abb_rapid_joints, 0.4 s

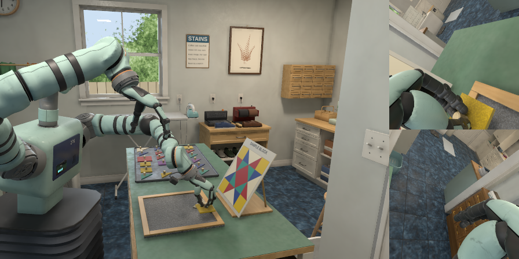R joints 143 83 -100 95 -120 109 -158, 499 -311 1286, 0 0 -100, 94 -34 0, 81, tips 13 -10 103, 18 89 104, 3 90 105. L joints 103 21 -90 66 83 -77 97, 631 -44 956, 5 5 -100, -100 3 -5, 6, tips 13 -29 104, 20 -45 105, 5 -50 106. Torso joints 233. Base. Camera 658 -953 1447, -7 97 -23, 100 8 1
T_ROB_R: MoveAbsJ [143.1,83.0,-99.7,94.6,-119.8,108.7,-158.3], vmax, fine, tool0;
T_ROB_R: g_MoveTo 80.6;
T_ROB_R: Set_thumb [12.6,-10.4,103.3];
T_ROB_R: Set_index [17.8,89.0,104.3];
T_ROB_R: Set_middle [3.4,89.6,105.3];
T_ROB_L: MoveAbsJ [103.0,20.8,-90.3,65.9,83.2,-76.5,97.1], vmax, fine, tool0;
T_ROB_L: g_MoveTo 5.9;
T_ROB_L: Set_thumb [13.0,-28.7,104.2];
T_ROB_L: Set_index [19.6,-44.8,104.8];
T_ROB_L: Set_middle [5.3,-49.7,105.5];
Set_torso [233.2];
Set_base [0.0,0.0,0.0];

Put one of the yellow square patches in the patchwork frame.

T_ROB_L: MoveAbsJ [102.1,19.0,-90.0,63.4,81.6,-74.3,94.8], vmax, fine, tool0;
T_ROB_L: g_MoveTo 4.8;
T_ROB_L: Set_thumb [13.0,-29.5,104.1];
T_ROB_L: Set_index [19.6,-44.5,104.7];
T_ROB_L: Set_middle [5.3,-49.1,105.3];
